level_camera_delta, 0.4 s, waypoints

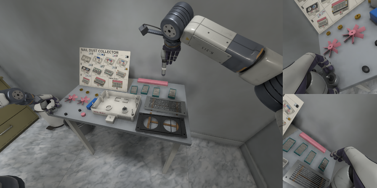R 111 240 480, 0 100 0, 23 0 97, 96, tips 15 -12 123, 21 106 124, 4 106 125, -13 107 122, -28 104 102. L -556 516 464, 0 100 1, -10 1 -99, 45, tips 15 -17 124, 24 -77 125, 6 -77 125, -10 -40 66, -21 -39 60. Base. Head 13 40. Camera 541, 0 65 76, 100 0 0

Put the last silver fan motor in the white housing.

R500500500 L500503500500500500492t500494500i500506500m500506500r500500500l500500500 B500500500
